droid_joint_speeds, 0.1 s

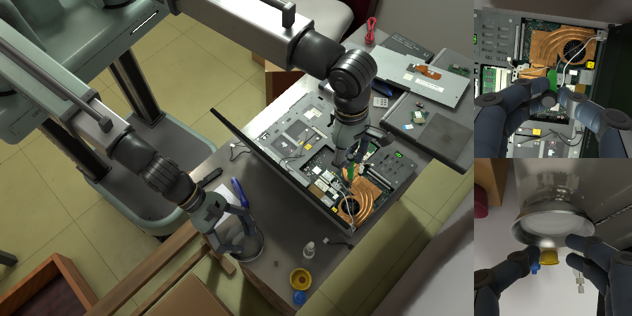R joints -3 70 70 9 -25 -102, 681 -124 45, 70 10 -71, -15 99 -1, 26, tips 0 -22 146, 12 21 146, -12 21 147. L joints -3 89 265 0 -78 88, 781 137 139, 19 -1 -98, -7 -100 -1, 6, tips 0 11 145, 12 -11 146, -12 -13 146. Torso joints 636. Camera 864 -259 828, -36 32 -87, 78 62 -10

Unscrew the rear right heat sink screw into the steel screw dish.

[0.00, 0.00, 0.000, 0.00, 0.00, 0.00, 0.79, 0.000, 0.000, 0.000, 0.000, 0.000, 0.000, 0.000, 0.000, 0.000, 0.01, 0.00, 0.012, 0.01, -0.01, -2.27, 1.00, 0.000, 0.000, 0.000, 0.000, 0.000, 0.000, 0.000, 0.000, 0.000, 0.000]
